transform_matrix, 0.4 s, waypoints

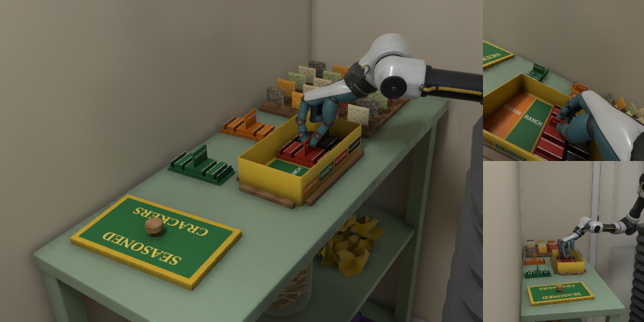R 431 -345 52, 18 22 -96, 96 -27 11, 0, tips 15 41 124, 24 56 125, 6 55 125, -10 43 56, -22 41 51. Base. Camera 186 629 589, 33 -80 -50, -93 -35 -5
matrix: 0.232 0.957 0.176 0.431 0.937 -0.269 0.222 -0.345 0.260 0.114 -0.959 0.052; gripper: 0.000; thumb: 0.015 0.041 0.124; index: 0.024 0.056 0.125; middle: 0.006 0.055 0.125; ring: -0.010 0.043 0.056; little: -0.022 0.041 0.051
base: 0.000 0.000 0.000

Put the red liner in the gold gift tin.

matrix: 0.233 0.957 0.175 0.431 0.937 -0.269 0.222 -0.345 0.260 0.113 -0.959 0.051; gripper: 0.034; thumb: 0.015 0.021 0.124; index: 0.024 0.073 0.125; middle: 0.006 0.073 0.125; ring: -0.010 0.042 0.059; little: -0.022 0.040 0.054
